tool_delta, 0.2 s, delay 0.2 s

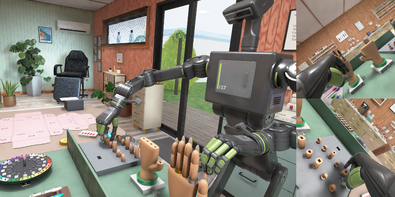R -150 353 775, -1 100 -1, -61 -1 -79, 18, tips 15 24 125, 15 69 125, 6 44 74, -10 40 66, -21 39 59. L 172 278 466, -63 75 -20, 71 66 24, 8, tips 15 -36 124, 21 -58 125, 4 -58 125, -12 -58 122, -28 -60 109. Camera 1218, 1 21 98, 100 -6 0

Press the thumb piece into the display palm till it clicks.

R501501500500500500501t500500500i500500500m500500499r500500499l500500500 L500500500500500500499t500500500i500500500m500500501
